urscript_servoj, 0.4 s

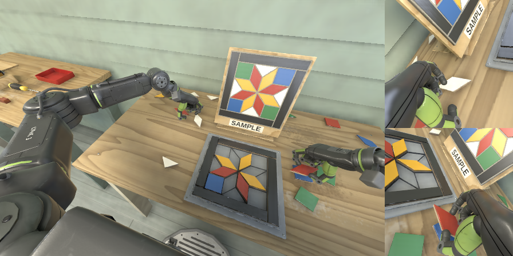R joints 109 73 -119 117 100 -41 -5, 422 -240 37, -8 9 -99, 72 70 0, 19, tips 17 23 107, 17 69 108, 7 45 62, -10 42 56, -22 42 51. L joints 79 52 -81 91 92 -54 -3, 543 191 36, -9 -9 -99, -75 66 1, 26, tips 17 -18 106, 17 -75 108, 6 -44 74, -10 -40 66, -21 -39 59. Torso joints 347. Base. Camera 97 26 475, 64 23 -73, 33 -94 0
servoj([1.9050, 1.2756, -2.0808, 2.0394, 1.7413, -0.7164, -0.0814]) # right
rq_move(205) # right
set_thumb([0.017, 0.023, 0.107]) # right
set_index([0.017, 0.069, 0.108]) # right
set_middle([0.007, 0.045, 0.062]) # right
set_ring([-0.010, 0.042, 0.056]) # right
set_little([-0.022, 0.042, 0.051]) # right
servoj([1.3866, 0.9052, -1.4184, 1.5916, 1.6117, -0.9451, -0.0516]) # left
rq_move(186) # left
set_thumb([0.017, -0.018, 0.106]) # left
set_index([0.017, -0.075, 0.108]) # left
set_middle([0.006, -0.044, 0.074]) # left
set_ring([-0.010, -0.040, 0.066]) # left
set_little([-0.021, -0.039, 0.059]) # left
set_torso([0.347])
set_base([0.000, 0.000, 0.0000])

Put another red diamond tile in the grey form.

servoj([1.8638, 1.0280, -2.0798, 2.2280, 1.3004, -0.6389, 0.5727]) # right
rq_move(246) # right
set_thumb([0.017, 0.028, 0.105]) # right
set_index([0.018, 0.063, 0.106]) # right
set_little([-0.021, 0.042, 0.051]) # right
servoj([1.3631, 0.8668, -1.4043, 1.3296, 1.7329, -0.9523, -0.2997]) # left
rq_move(187) # left
set_middle([0.006, -0.043, 0.074]) # left
set_ring([-0.010, -0.040, 0.065]) # left
set_little([-0.021, -0.039, 0.060]) # left
set_base([0.000, 0.000, 0.0004])
